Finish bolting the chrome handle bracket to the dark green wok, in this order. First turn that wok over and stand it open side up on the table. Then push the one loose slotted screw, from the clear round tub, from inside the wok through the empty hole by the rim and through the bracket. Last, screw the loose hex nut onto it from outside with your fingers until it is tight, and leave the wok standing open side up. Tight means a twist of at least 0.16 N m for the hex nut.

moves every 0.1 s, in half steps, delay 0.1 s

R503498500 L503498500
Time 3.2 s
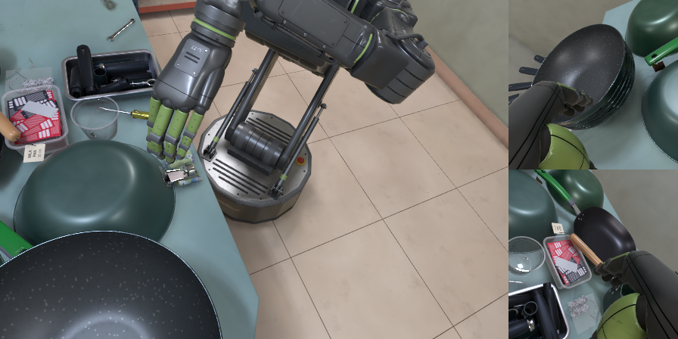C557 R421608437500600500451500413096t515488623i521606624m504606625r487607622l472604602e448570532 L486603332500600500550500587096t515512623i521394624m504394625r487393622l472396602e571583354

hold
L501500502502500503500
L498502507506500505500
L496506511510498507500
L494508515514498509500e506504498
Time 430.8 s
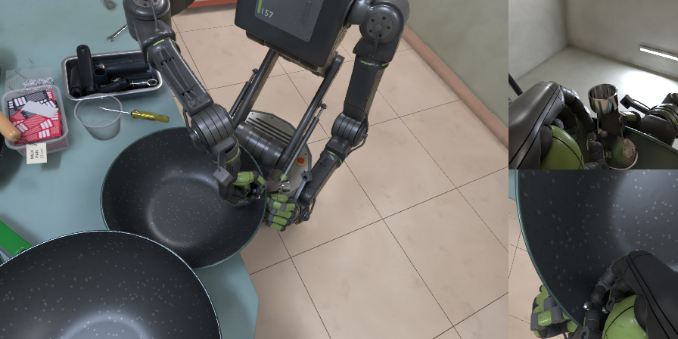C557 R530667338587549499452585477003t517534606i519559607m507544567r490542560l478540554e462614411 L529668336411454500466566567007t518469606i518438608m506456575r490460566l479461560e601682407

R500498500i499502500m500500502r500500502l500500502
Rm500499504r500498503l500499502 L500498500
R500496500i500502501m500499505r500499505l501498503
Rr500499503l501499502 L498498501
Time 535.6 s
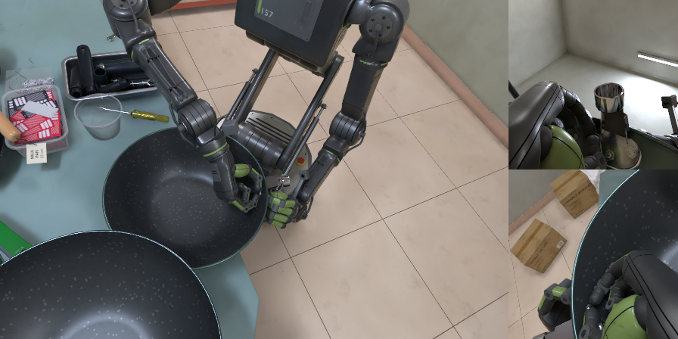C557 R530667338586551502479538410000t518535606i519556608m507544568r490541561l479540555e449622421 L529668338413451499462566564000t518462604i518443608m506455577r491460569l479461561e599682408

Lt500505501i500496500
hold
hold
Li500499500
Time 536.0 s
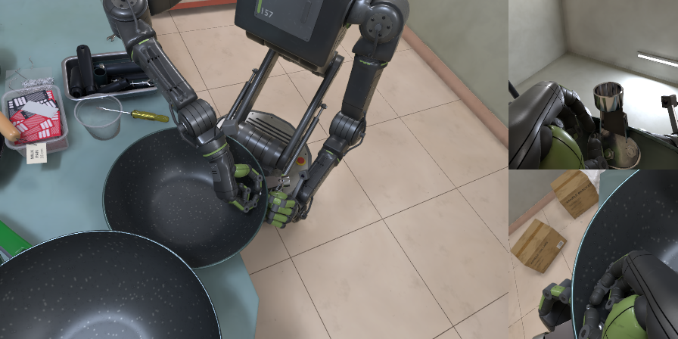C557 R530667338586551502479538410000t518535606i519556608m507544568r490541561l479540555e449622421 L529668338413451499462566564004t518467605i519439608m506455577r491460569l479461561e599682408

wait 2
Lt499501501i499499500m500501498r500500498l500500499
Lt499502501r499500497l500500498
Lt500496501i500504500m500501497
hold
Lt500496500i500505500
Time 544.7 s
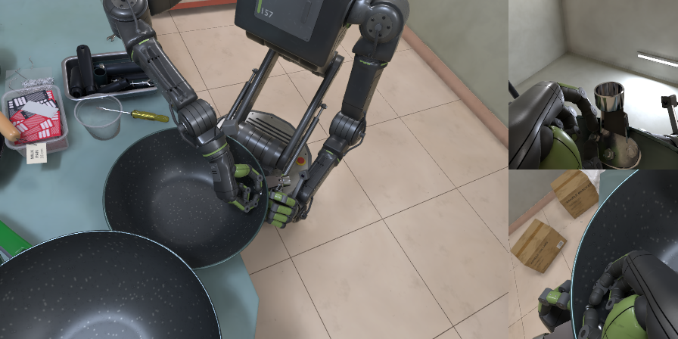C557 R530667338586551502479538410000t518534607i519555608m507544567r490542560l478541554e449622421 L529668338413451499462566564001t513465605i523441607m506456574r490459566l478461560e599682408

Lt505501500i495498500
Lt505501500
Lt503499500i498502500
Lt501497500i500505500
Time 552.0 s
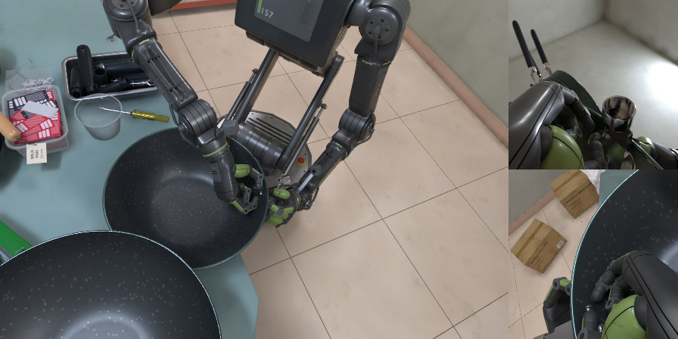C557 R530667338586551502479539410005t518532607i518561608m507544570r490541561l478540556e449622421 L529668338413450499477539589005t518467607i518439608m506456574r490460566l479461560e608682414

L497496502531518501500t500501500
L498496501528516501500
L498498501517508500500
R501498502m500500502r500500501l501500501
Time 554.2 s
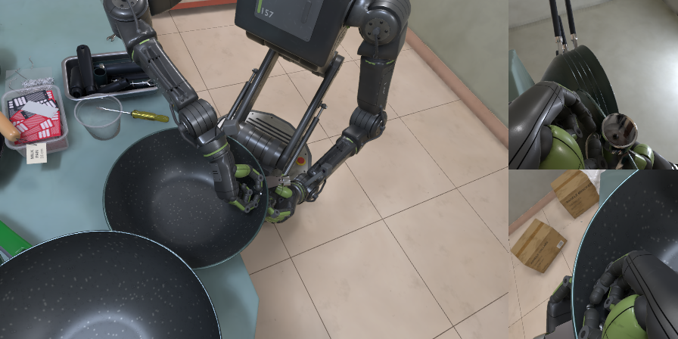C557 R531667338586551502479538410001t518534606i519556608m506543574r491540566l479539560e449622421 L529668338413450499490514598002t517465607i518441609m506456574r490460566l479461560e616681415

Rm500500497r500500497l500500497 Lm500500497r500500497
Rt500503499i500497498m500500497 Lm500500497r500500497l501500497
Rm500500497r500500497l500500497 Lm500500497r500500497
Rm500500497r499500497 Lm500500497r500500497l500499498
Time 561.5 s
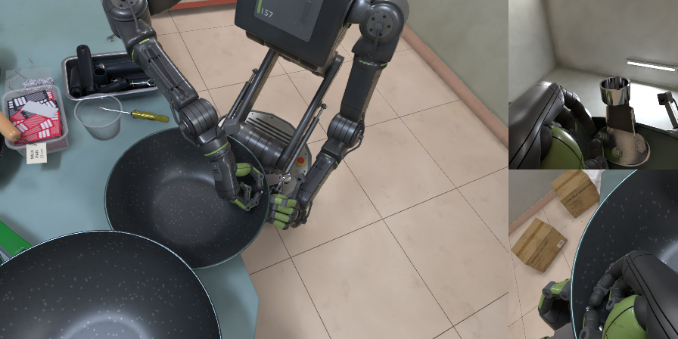C557 R531667339586551502479539410001t517533607i519554607m507544566r490542559l478540554e448622421 L530668337413451498457574551002t517465606i518442608m506455563r490457556l478458551e596682404

L499494508482492499500
Lt501494497i501506497
hold
R500498503500500500500 L500498503500500500500
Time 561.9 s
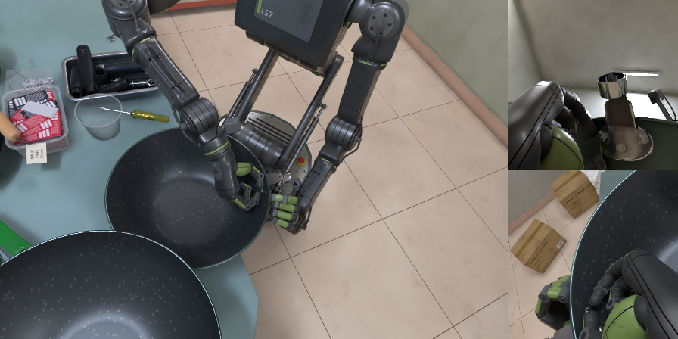C557 R531667339586551501479538410001t517532608i519553607m507544566r490542559l478540554e448621421 L530667337413452498454580538000t517464606i519443607m506455563r490457556l478458551e594681401

Lt502494497i501507497
hold
Lt501493497
Li501506497
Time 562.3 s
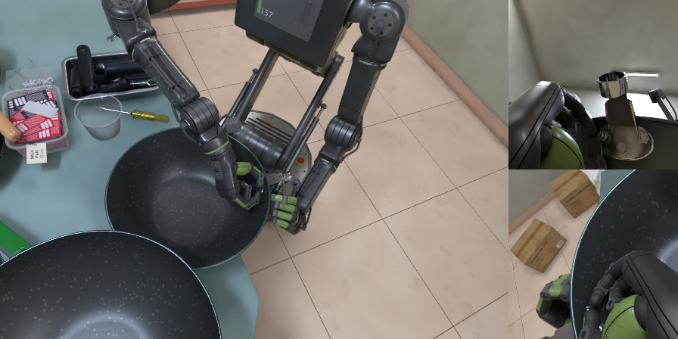C557 R531667339586551501479538410000t517534607i519553607m507544566r490542559l478540554e448621421 L530667336413451498454580538000t517464606i519444607m506455563r490457556l478458551e594681401

Li501506497
Lt500498500
Lt500501501i501503499m500499498r500499498l500499499
Lt500502502i500502500m500500501r500500501l501500501
Lm500501503r500501502l501501502
Lt500500501i500503499m500501505r500501504l501502503
Lm500500502r500501502l500500501
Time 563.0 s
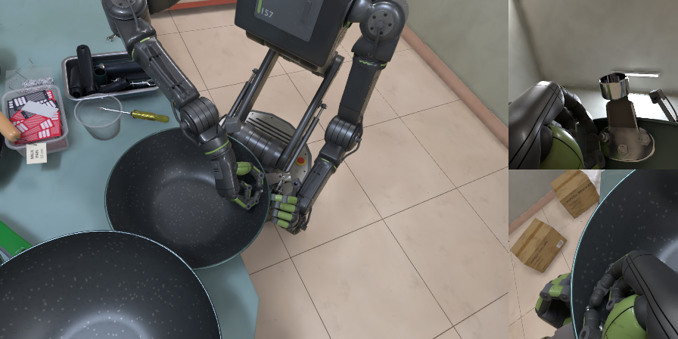C557 R531667340586551501479538410000t517534607i519553607m507544566r490542559l478540554e448621421 L530667336413451498454580538000t518459605i519446608m506455564r490457557l478458552e594681401

Rt501502499i500503501m500500502r500500502l501500502 L500498503t500503501i500499499m500500502r500500502l500500503
Rt500500499i499506501m500499504r500501504l500500503 Lt500507501i499495499m500503505r500500502l500500503
Rt500499499i499507501m500500503r500498506l500499503 Lt500508502i499493500m500502505r500503504l501502506
Rm500500502r500498504l500500502 L500500503t500507502m500501504r500503504l501502504
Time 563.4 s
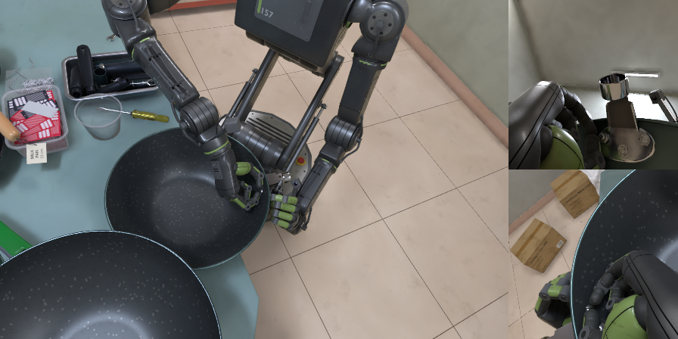C557 R531667339586551501479538410001t517534607i519556607m507544568r490542561l479540555e448621421 L530667336413451498454580538000t517461605i519444607m507457568r490458560l478459555e594680401

Rm500500502r500498503l500500502 Lt501505501m500500502r500502503l501501503
Rr500500502 Lm500500502r500500502l500500501
Rm500500502 L501500502t501500500m500499502
Rm499500502l501500501 L504500502t500499500r500499501
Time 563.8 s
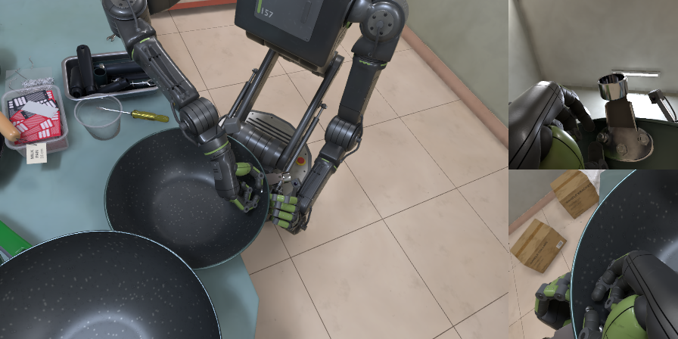C557 R531667339586551501479538410005t517533606i518561608m507544571r490540566l478540558e448621421 L530667336413451498454580538005t517469606i518439608m507458572r490461564l479461559e594681401

Rm499500502 Lr500499501
Rm500500502 L502498503m500499501
Rl500499501 L501498504t500499500
L501498504
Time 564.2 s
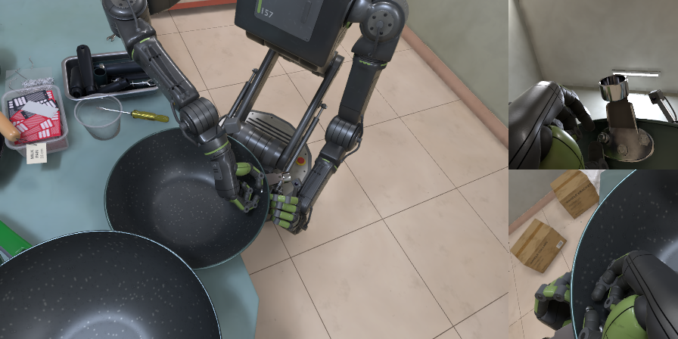C557 R531667339586551501479538410005t517533606i518561608m506543574r490540566l479540559e448621421 L530668337413451498454580538005t518468606i518439608m507457574r490460566l479461560e594681401

hold
hold
hold
hold
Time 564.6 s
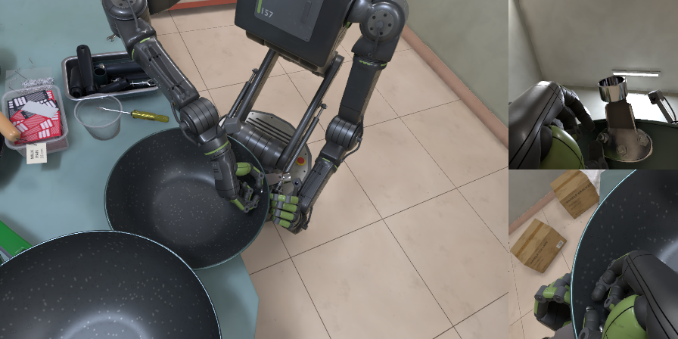C557 R531667339586551501479538410005t517533606i518561608m506543574r490540566l478539560e448621421 L531668337413451498454580538005t518467607i518439608m507456574r490460566l479461560e595681401

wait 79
L501500504513506500500
L500502507524514502500
Rt500500501 L500502510528516501500
L498500511528516501500
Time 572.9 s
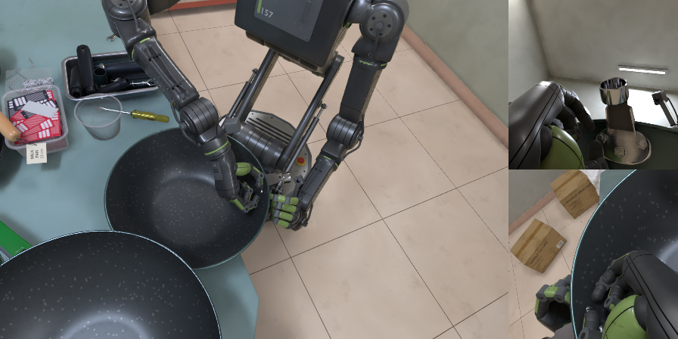C557 R531667339586551501479538410005t517533606i518561608m506543574r490540566l478539560e448621421 L531668337413451498456576548005t518467607i518439608m507456574r490460566l479461560e596682404

R502496503 L498498511530516503500
L497498510530516503500e531502524
L499498506528516501500
L500498503528516501500
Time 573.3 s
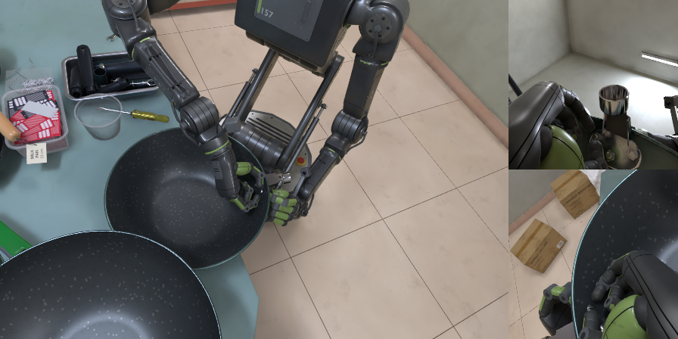C557 R531666339586551501479538410004t517533607i518561608m506543574r490540566l478539560e448621421 L530668339413451498463562569005t518467607i518439608m507456574r490460566l479461560e602683410

L500498503528516501500
L500498503528516501500
Rt501500500 L498498504530516503500
L498498501530516503500
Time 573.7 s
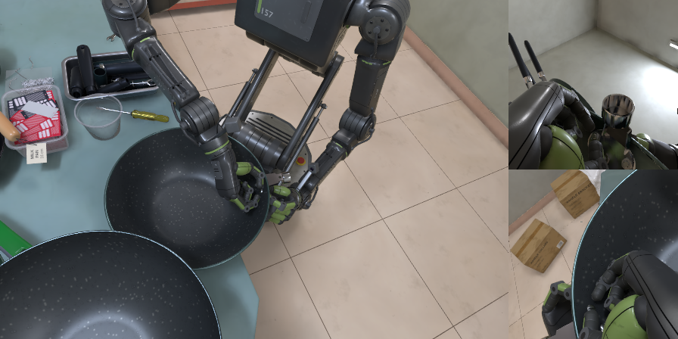C557 R531666339586551501479538410004t517533607i518561608m506543574r490540566l478539560e448621421 L530668340413450498472545585005t518467607i518439608m507456574r490460566l479461560e609682414

L498498501528514501500
L500496503528514501500
R500498503 L498498504528516501500
L497498502527516502500
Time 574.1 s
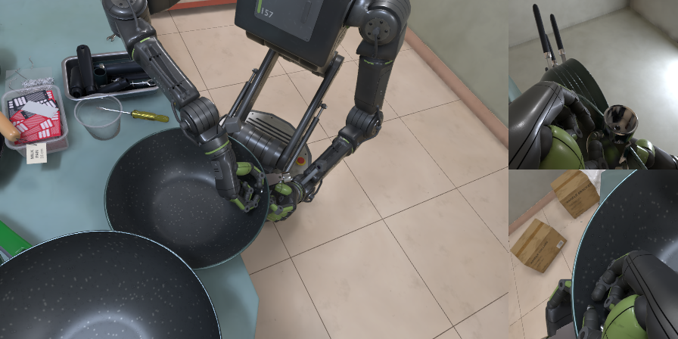C557 R531666339586551501479538410004t518533606i518561608m506543574r490540566l478539560e448621421 L530668340413450497482524595005t518467607i518439608m507456574r490460566l479461560e614681416

L500498503516510501500
L500496503504502499500
Rt499499500
L501498502500500500500
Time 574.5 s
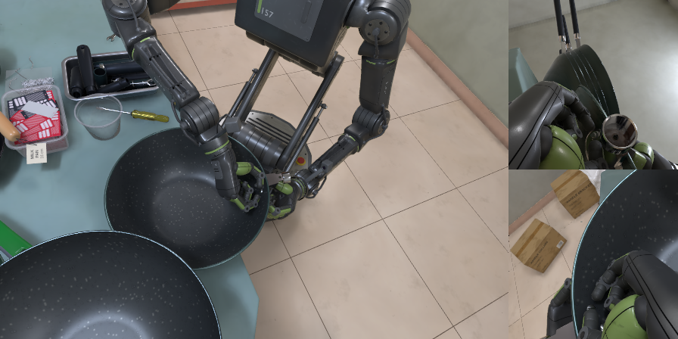C557 R531666339586551501479538410004t518533606i518561608m506543574r490540566l478539560e448621421 L530668340414450497490511599005t518467607i518439608m507456574r490460566l479461560e618680417

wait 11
Rt500500501
hold
hold
hold
hold
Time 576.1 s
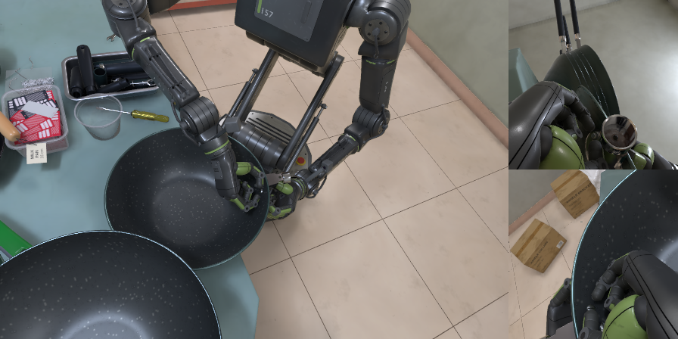C557 R531667339586551501479538410004t518533607i518561608m506543574r490540566l478539560e448621421 L530668340414450497490511599005t518467607i518439608m507456574r490460566l479461560e618680417

hold
hold
hold
hold
Rt501500500
hold
hold
hold
Rt500500499
hold
hold
Rt499500500
hold
Rt500500501
hold
hold
hold
hold
Rt500499500
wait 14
Rt500505500i501495500 Lt500496500i501505500
L500496500
R500498503t500502500i500495500 Li501505500
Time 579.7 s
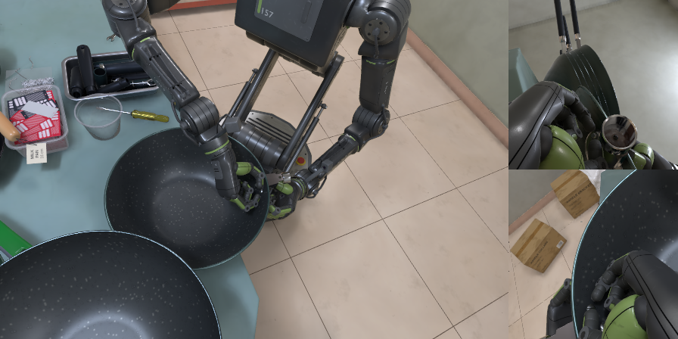C557 R531666339586551501479538410002t518534606i519559608m506543574r490540566l478539560e448621421 L530668340414450497490511599002t518465607i518441608m507456574r490460566l479461560e618680417

Rt500498500i500495500 Lt500498500i500500499
Rt500498499i500499499 Lt500502499i500502499
Rt500502498i500498498m500500498r500500498l501500499 Lt500500498i500504498m500500498r500500499l500500499
Rm500500497r500500497l501500497 Lm500500497r500500497l501500497
R500498503t500504499i500498499m500500497 Lt500498499m500500497
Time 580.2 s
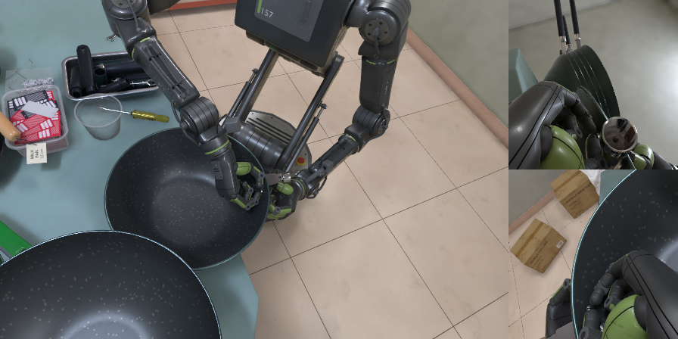C557 R531667339586551501479538410001t517534606i519555607m507544574r490540566l478539560e448621421 L530668339414450497490511599000t518465606i518443608m507456574r490460566l478461559e618680416

Rm500500497r500500497l501500497 Lm500500497r500500497l501500497
Rm500500497r500500497 Lt500499500m500500497r500499498
Rm500500497r500500497l500501498 Lm500500497r500499498l500499498
Rm500500497
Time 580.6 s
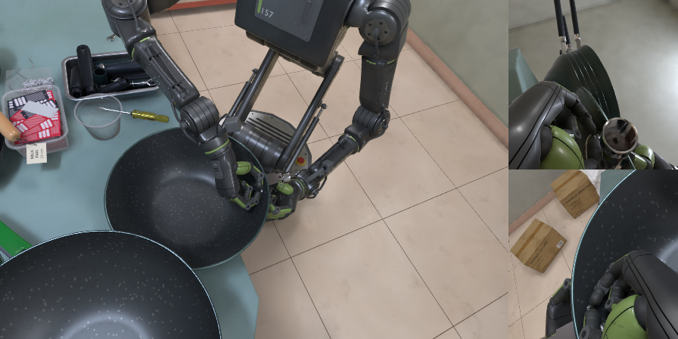C557 R531667340586551501479538410000t517534606i519555607m507544570r490540562l479539556e448621421 L530668339414450497490511599000t518465606i518443608m507456570r490460562l479461556e618680416

hold
Rr500501498l500501499
Lt500498499
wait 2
Rr500501500 L498496501487492500500
L498496501473484498500
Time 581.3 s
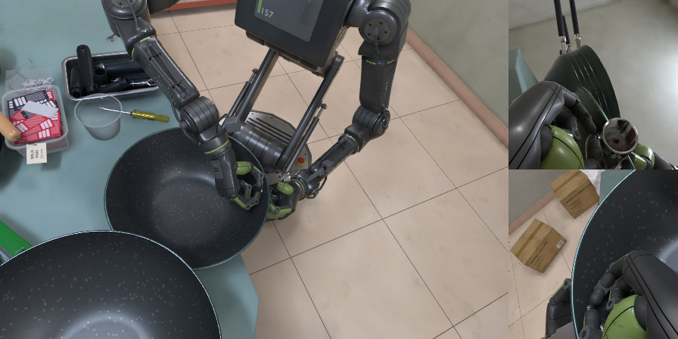C557 R531667340586551501479538410000t517534606i519555607m507544567r490541559l478541554e448621421 L530668339414450497490511599000t517465606i518443608m507456568r490459561l479460555e618680416

L500496503470482497500
L498496504470484497500
L498496504470484497500
L500496503469482499500
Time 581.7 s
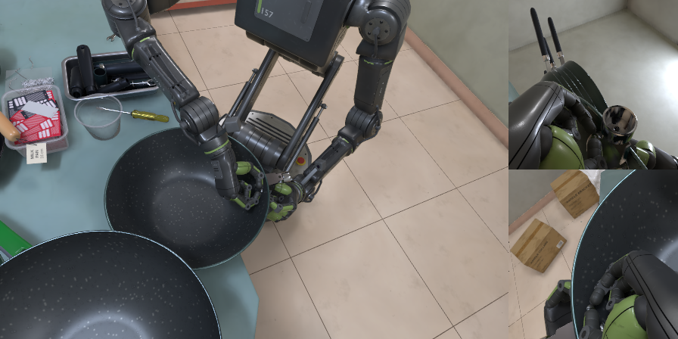C557 R531667340586551501479538410000t517534607i519555607m507544567r490542559l478541554e448621421 L530668339413451496478531592000t517465606i518443608m507456568r490459561l479460555e612682416

L500496503469482499500
R501498502 L500496503470484497500
Rt501503498 L500496503470484497500
L501496502472484499500
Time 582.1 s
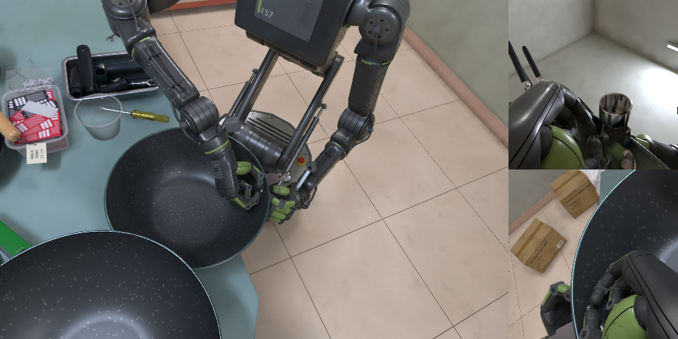C557 R531667340586551501479538410000t517534607i519555607m507544567r490542559l478541554e448621421 L530668339413451496467552579000t517464606i518443608m507456568r490459561l479460555e606683413

L500498500483490500500
L498498501
hold
hold
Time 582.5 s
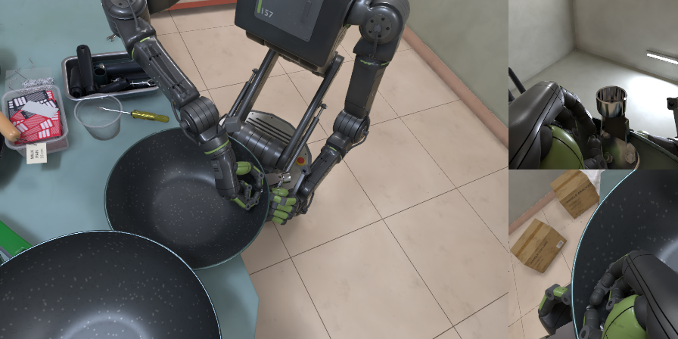C557 R531667340586551501479538410000t518534606i519555607m507544567r490542559l478541554e448621421 L530667339413451496462562569000t517465606i519444608m507456568r490459561l479460555e603683411

L500496503489494498500
L500496503480488497500
L500496503476486498500r500499499
L500496503476488498500t501497499i501504499m500500499l500500499
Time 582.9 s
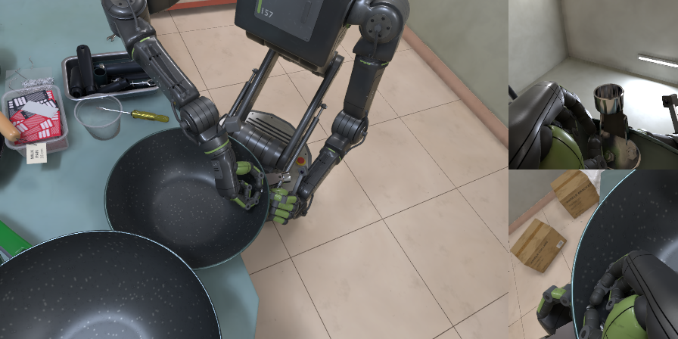C557 R531667340586551501479538410000t518534606i519555607m507544567r490542559l478541554e448621421 L530667339413451495459568560000t517465606i519444608m507456568r490459561l479460555e601683410

L498496501476488498500i501503499
L498496501476486498500t501496498i501504498m500500499r499500499
L500496503476486498500t500495498m500499498r499499498l500499499
L500496503479488498500i500505498m500499498r500499498l500499498
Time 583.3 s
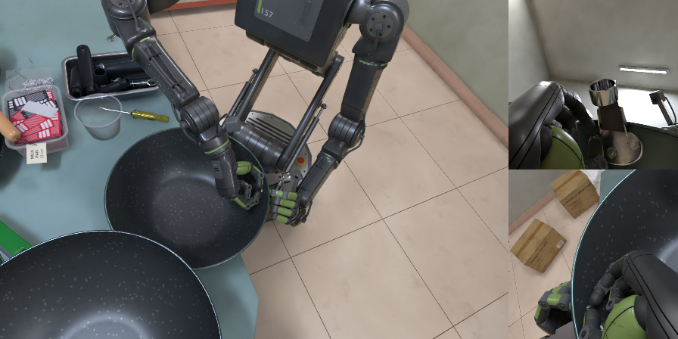C557 R531667340586551501479538410000t518534606i519555607m507544567r490542559l478541554e448621421 L530667339413452495454578542001t518465606i519444608m507456567r490458559l478460554e598682405

L500496503487492500500t500496498i500504498m500499498r500499498
L498498501494498499500t500497499i501503499m500500499r500500499
Lt500497498m500501501r500500501l501500501
L498498501500500500500
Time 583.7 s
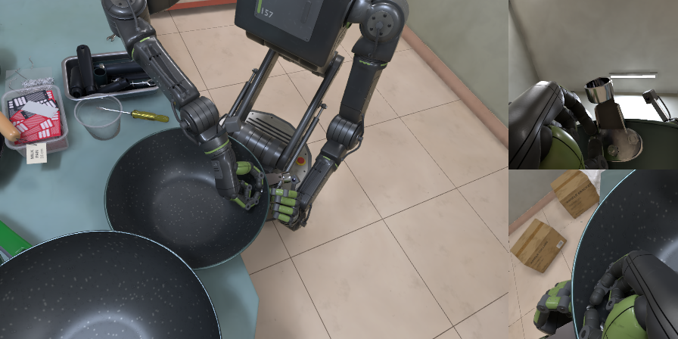C557 R531667340586551501479538410000t518534606i519555607m507544567r490542559l478541554e448621421 L530667339412452496453582533001t518466607i519444608m507455564r490458557l478459552e596681403

Li500503499m500500501l500500501
Lt500499500i500501500m500499499r500500499l500500499
Lt500501500i500499500
Lt500504501i500497500l500500499
Lt500503500
Lt500501500i499496500m500501501r500500501l500500501
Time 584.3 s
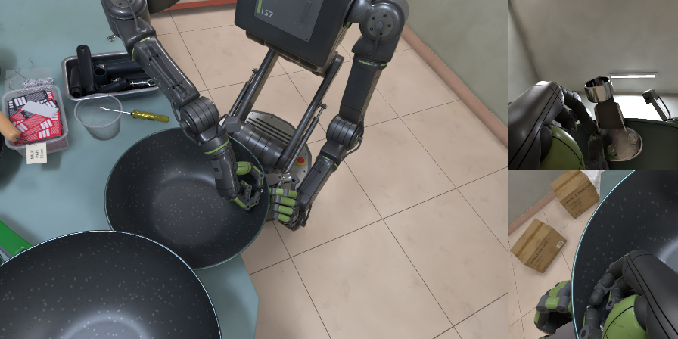C557 R531667340586551501479538410000t518534606i519555607m507544567r490542559l478541554e448621421 L530667339413452495453582533005t518468607i519441608m507455565r490458558l478459552e596681403

Lt500499500i499498500m500501505r500500503
L501498502511506502500m500501507r500500504l501503503
L501498502521512502500r500500504l501502504
L500500503525514504500m499500504r500500502l500501503
